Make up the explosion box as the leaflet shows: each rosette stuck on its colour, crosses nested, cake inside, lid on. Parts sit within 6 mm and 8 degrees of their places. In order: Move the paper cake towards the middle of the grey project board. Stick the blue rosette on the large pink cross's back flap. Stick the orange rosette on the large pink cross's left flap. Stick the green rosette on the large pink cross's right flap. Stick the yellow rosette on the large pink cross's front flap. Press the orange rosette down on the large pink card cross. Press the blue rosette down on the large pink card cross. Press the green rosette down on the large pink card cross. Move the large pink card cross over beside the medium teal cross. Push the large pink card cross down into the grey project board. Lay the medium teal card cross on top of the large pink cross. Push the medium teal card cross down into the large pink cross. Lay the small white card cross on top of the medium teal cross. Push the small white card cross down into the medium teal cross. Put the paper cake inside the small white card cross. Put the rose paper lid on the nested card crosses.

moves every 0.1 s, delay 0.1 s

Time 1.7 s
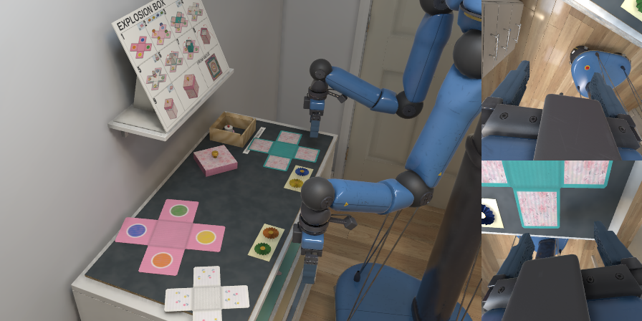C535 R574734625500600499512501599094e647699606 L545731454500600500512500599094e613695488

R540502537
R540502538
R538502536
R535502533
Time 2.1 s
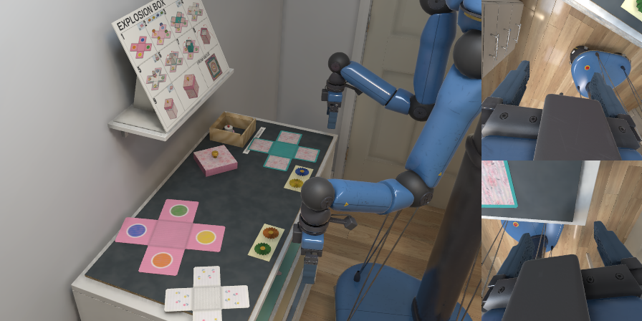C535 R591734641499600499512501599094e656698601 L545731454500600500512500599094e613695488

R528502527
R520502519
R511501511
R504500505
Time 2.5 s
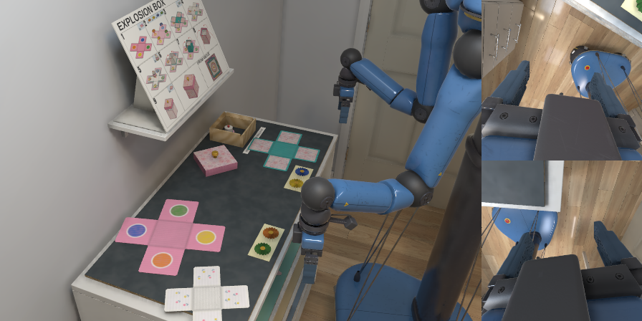C535 R601735650500600500512501599094e657698597 L545731454500600500512500599094e613695488

hold
hold
hold
B500500497
B500500490
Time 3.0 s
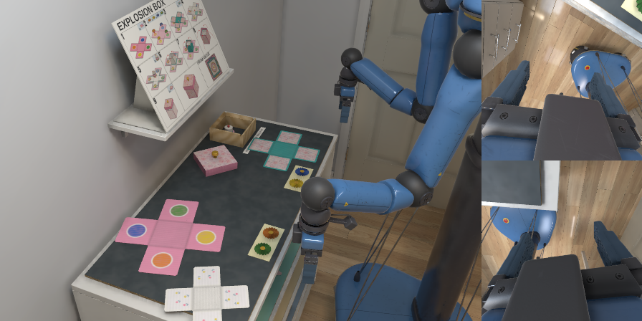C535 R601735650500600500513500599094e657698597 L544731454500600500513500599094e613695488

B500501481
B500501471
B500501462
B500501453
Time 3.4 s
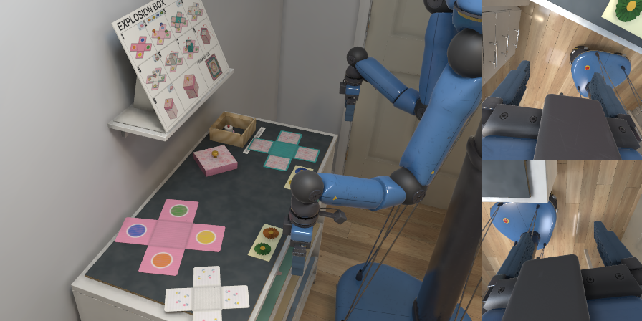C535 R610735655500600500521500598094e661698597 L537731464500600500521500598094e608695492

B500501446
B500501439
B500502433
B500502429
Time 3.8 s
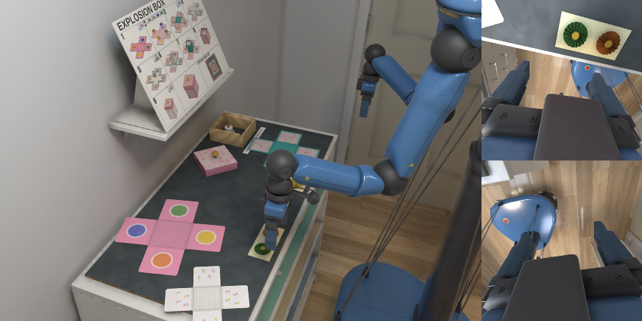C535 R627735661500600500536500593094e667698597 L524731484500600500536500593094e601695499

B499502425
B499502422
L501499500 B500502422
B500502422
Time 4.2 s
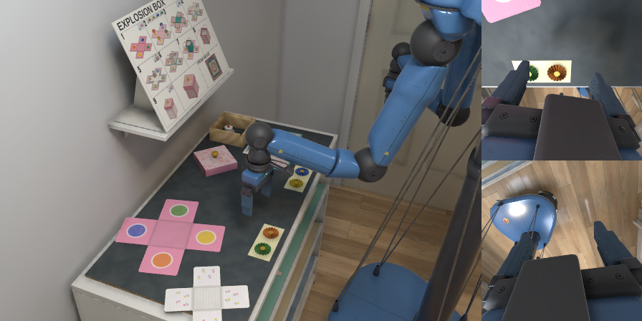C535 R658735665500600500560500580094e681698592 L512731522500600500560500580094e589695518

B500502423
B500502425
B500502430
B500502435
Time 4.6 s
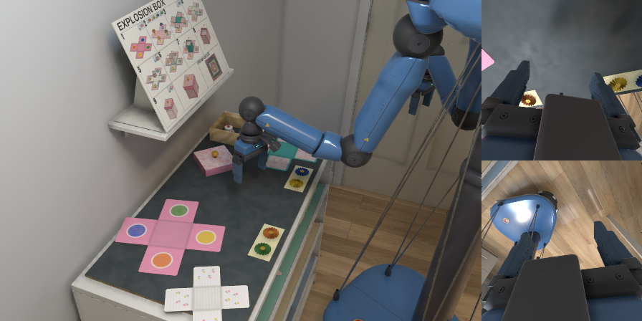C535 R684735662500600500577500564094e690698585 L510731556500600500576500564094e583695535

B500502440
B500502447
B500501455
B500501463
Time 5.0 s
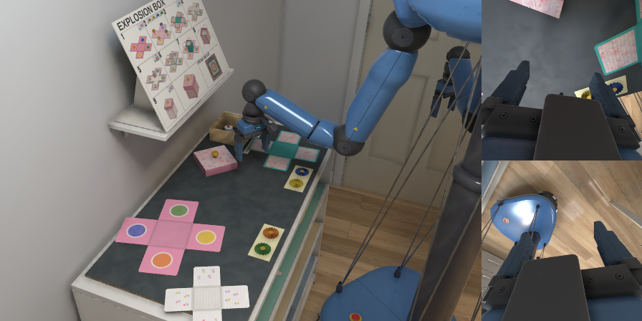C535 R701735657500600500585500552094e694698580 L512731579500600500585500552094e582695545

B500501472
B500500481
B500500491
hold
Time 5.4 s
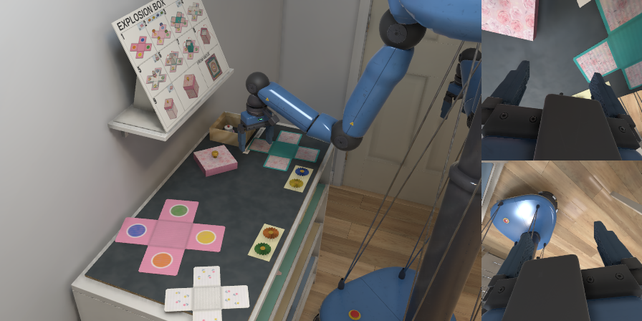C535 R710735653500600500589500545094e697698577 L515731590500600500589500545094e582695552

hold
hold
hold
hold
L500500507500504500493
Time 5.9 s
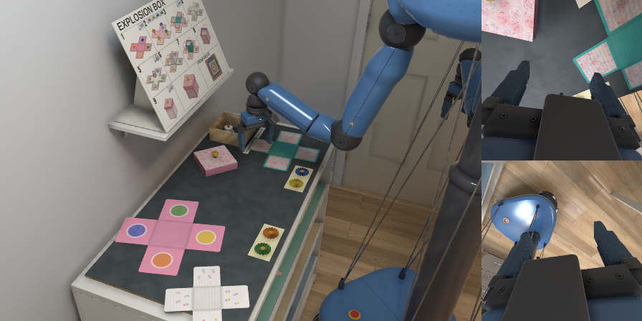C535 R709735653500600500589500545094e697698577 L515731590500600500589500545094e581695552

L499501515500508500477
L498502524500513500500
L498503532500518500460
L497504540500522500471
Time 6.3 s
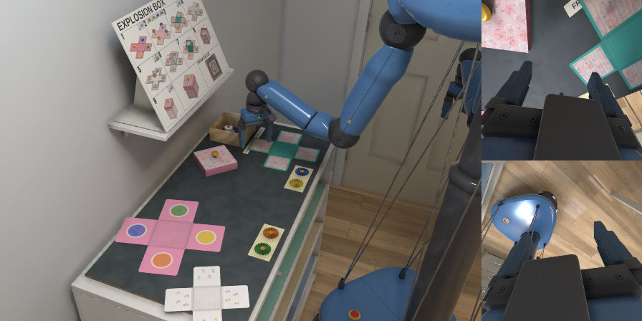C535 R709735653500600500589500545094e697698577 L514732598500600500595500531073e578694557

L496505546500525500471
L494504547500526500500
L492504545501526500493
L491504540501524500500
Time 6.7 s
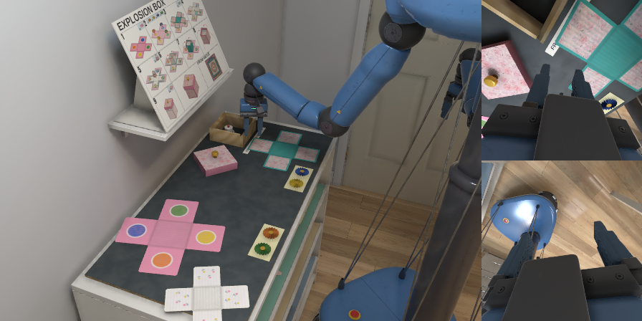C535 R709735653500600500589500545094e697698577 L512734618500600499600500493031e571688568

L490503533501520500500
L490502524501515500500
L492501516501510500500
L496500507
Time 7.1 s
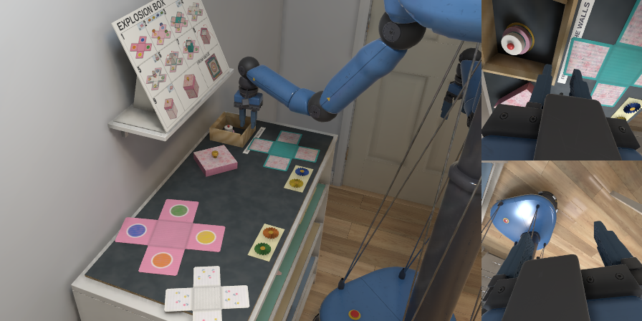C535 R709735653500600500589500545094e697698577 L508736631501600500594499465031e565682576

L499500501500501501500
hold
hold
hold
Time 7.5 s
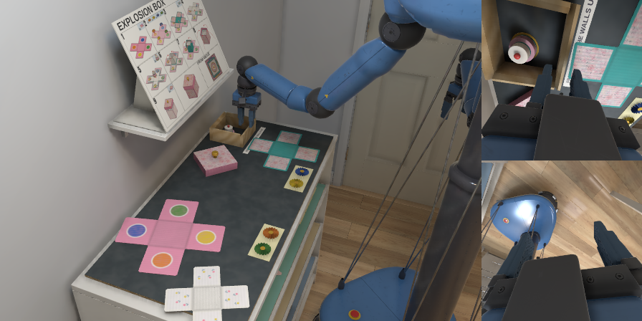C535 R709735653500600500589500545094e697698577 L507736632500600500593500463031e565682577

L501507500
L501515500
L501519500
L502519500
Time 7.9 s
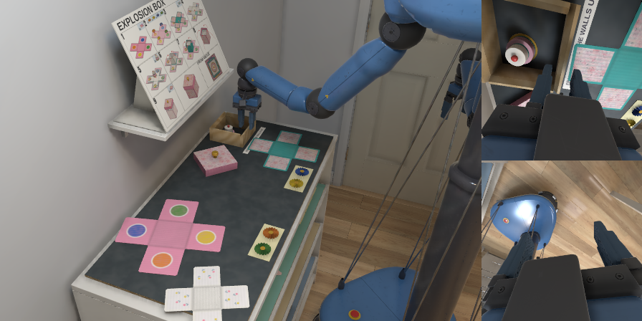C535 R709735653500600500589500545094e697698577 L508740632500600500593500463031e565682577

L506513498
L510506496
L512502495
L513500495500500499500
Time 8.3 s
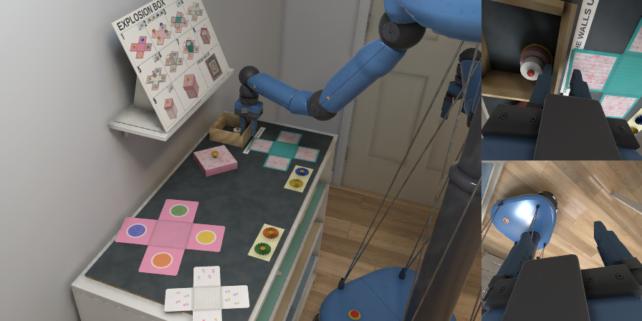C535 R709735653500600500589500545094e697698577 L510745632500600500593500463032e567684575

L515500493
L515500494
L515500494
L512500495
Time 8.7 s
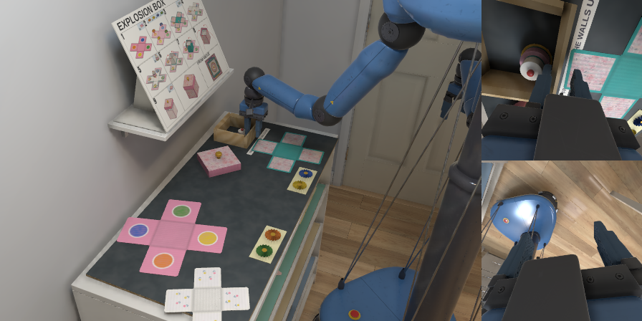C535 R709735653500600500589500545094e697698577 L515745630500600500593500463031e572687572

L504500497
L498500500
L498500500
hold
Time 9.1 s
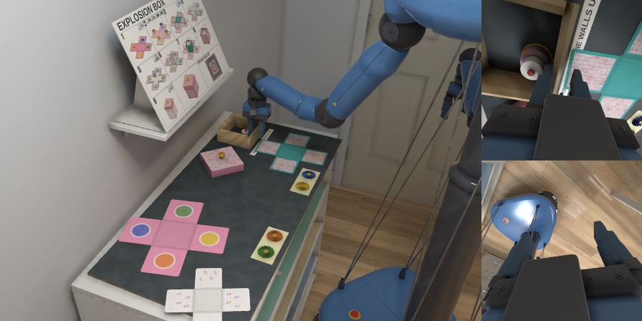C535 R709735653500600500589500545094e697698577 L516745629500600500593500463031e572687572

hold
L499496500
L499491500
L500484500
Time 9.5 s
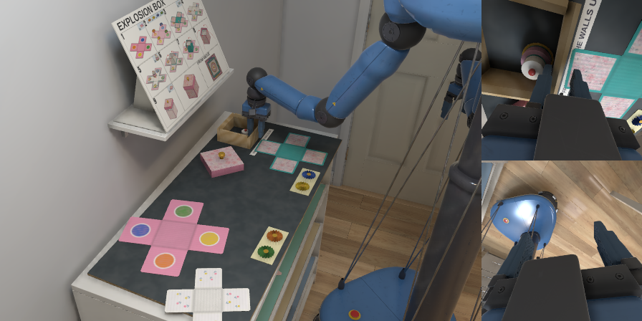C535 R709735653500600500589500545094e697698577 L516744629500600500593500463031e572687572

L500481500500499500500
L499485500500494500500
L498493501500489500500
L496498502500482500500
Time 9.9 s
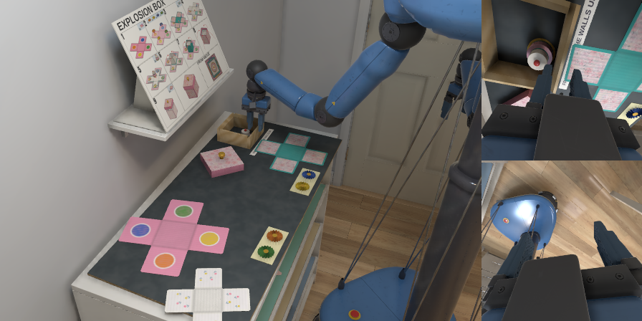C535 R709735653500600500589500545094e697698577 L516737629500600500595500469031e571687572

L495500503500475500503
L494500503500472500500
L493500503500470500505
L493500503500469500500
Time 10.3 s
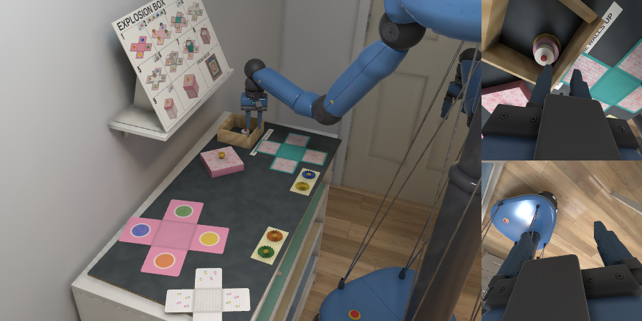C535 R709735653500600500589500545094e697698577 L513737630500600500600500507032e569685574

L494500503500469500500
L494500503500470500500
L494501503500470500503
L494501503500469500500
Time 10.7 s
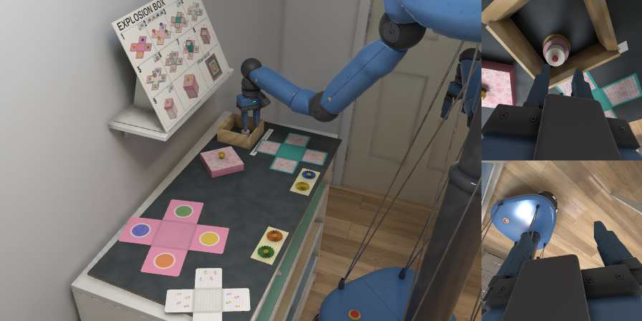C535 R709735653500600500589500545094e697698577 L511737632500600500588500547036e567684575

L493500503500470500500
L494500503500472500500
L495500502500475500500
L496500502500481500500
